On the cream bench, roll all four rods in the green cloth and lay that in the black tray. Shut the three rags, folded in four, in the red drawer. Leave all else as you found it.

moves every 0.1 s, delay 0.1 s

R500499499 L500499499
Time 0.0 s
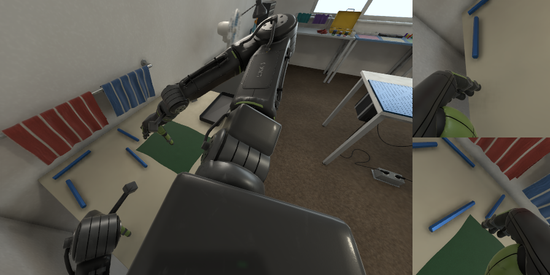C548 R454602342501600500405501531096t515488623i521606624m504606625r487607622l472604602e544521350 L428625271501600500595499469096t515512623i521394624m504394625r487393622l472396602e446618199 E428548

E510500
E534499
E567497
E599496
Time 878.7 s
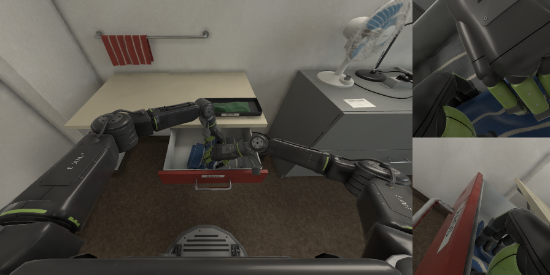C549 R509633326466594502406466500032t515523624i521570625m504570625r488571621l473572609e608582286 L508633352465594498406465499033t515477625i521430625m504429626r488430622l473427609e441564312 E500549

R501498499
hold
hold
hold
R501499499500500499500 L502498499500500499500
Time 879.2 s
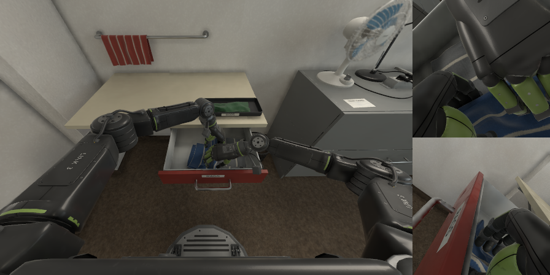C549 R509633326467594502406467500032t515523624i521570625m504570625r488571621l472572609e608581286 L508633351467594498406467500032t515477625i521430625m504430626r488430622l473427609e441564312 E500549

R504499499500500498500 L505498500
R508498499500500498500 L508498500500500498500
R511497499500500497500 L511498499500500496500
R513495500500500495500 L513496499500500495500
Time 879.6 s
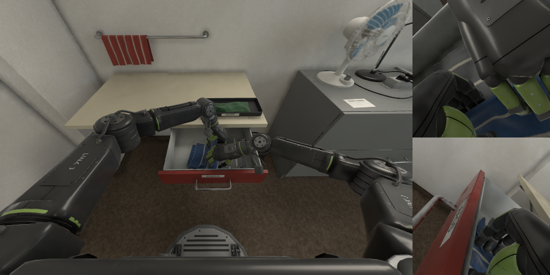C549 R512633326469595502405469500032t515523624i521570625m504570625r488571621l472572609e609580285 L511632352469595498405469500032t515477625i521430625m504430626r488430622l473427609e443565312 E500549

R513493500500500494500 L513492499500500494500
R510489499500500494500 L511488499500500494500
R507485499500500494500 L507485499500500494500
R503483499500500495500 L503483500500500495500
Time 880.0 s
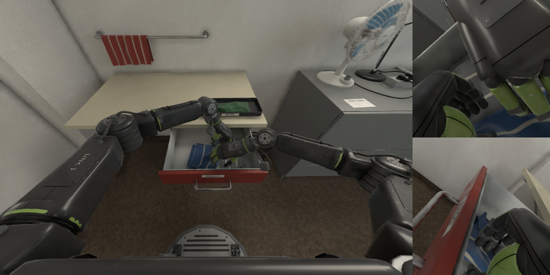C549 R518629326477597502403477500032t515523624i521570625m504570625r488571621l472572609e612576285 L517629351477597498403477500032t515477625i521430625m504430626r488430622l473427609e444566312 E500549

R500482499500500495500 L500482500500500495500
R498481499500500495500 L498481499500500495500e489492500
R498481499500500495500 L498481499500500495500
R498482499500500496500e498486507 L498481499500500495500
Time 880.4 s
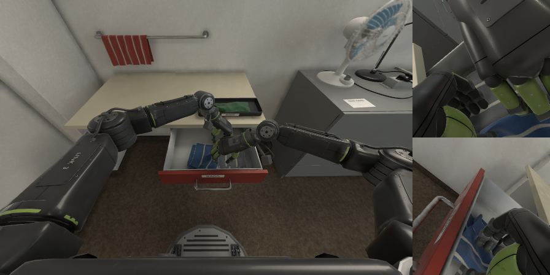C549 R519622326485599502401485500032t515523624i521570625m504570625r488571621l472572609e612570287 L518622352484599498401484500032t515477625i521430625m504430626r488430622l473427609e440563312 E500549

R498482499500500496500 L498482499500500496500
R499481499500500496500 L499481499500500497500
R499482499500500497500 L499482499500500497500
R499484499500500498500 L499483499500500497500
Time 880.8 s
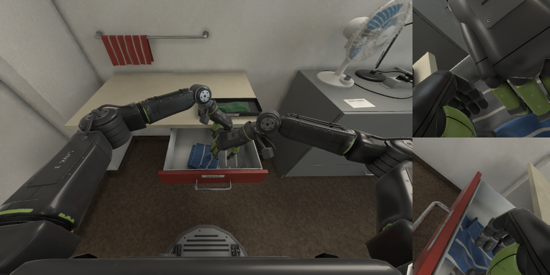C549 R519614326491600502400491500032t515523624i521570625m504570625r488571621l472572609e612565290 L518614352490599498400490500032t515477625i521430625m504430626r488430622l473427609e437561312 E500549

R498485499500500498500 L499486499500500498500
R499489499 L499489499
R499492499500499499500 L499492499500500499500
L499495499
